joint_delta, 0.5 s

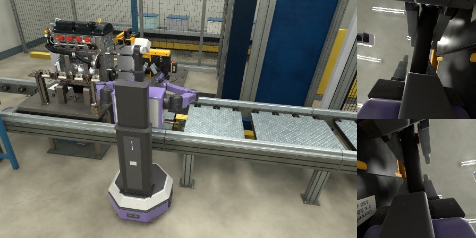R joints 77 26 93 81 81 -81 60, 551 27 544, -2 55 84, -100 0 -2, 37. L joints 77 38 93 83 82 -97 73, 543 86 545, -14 -51 85, 99 -1 16, 44. Torso joints 520. Base. Camera -1453 -454 1247, 85 10 -51, 14 -99 4

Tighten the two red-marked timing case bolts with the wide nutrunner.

R527488498478470483500490 L507511502508490488510499 T502 B500500500
